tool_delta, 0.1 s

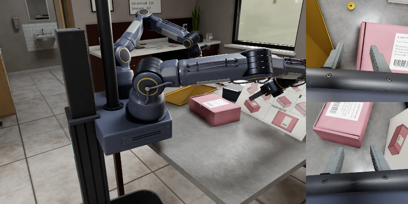R 458 392 1007, -48 67 56, 76 0 65, 50. L 261 367 1267, 32 94 14, 39 0 -92, 50. Base. Camera 545, -1 37 93, 100 4 0

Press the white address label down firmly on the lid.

done
